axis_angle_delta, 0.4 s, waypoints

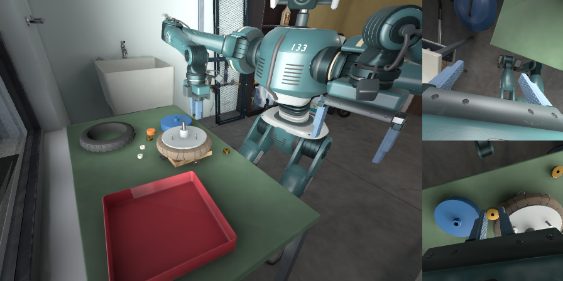R 350 -163 92, 0 -1 -100, 14 99 -1, 22. L 328 320 195, -2 1 -100, -1 -100 -1, 110. Base. Camera 781 415 412, -57 -64 -52, -76 65 3

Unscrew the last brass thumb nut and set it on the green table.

right position: -3.2 -1.2 -6.8; rotation: 0.01 0.01 -1.00 27.2; gripper: 1.7
left position: 0.0 0.0 0.0
base: 0.0 0.0 0.0
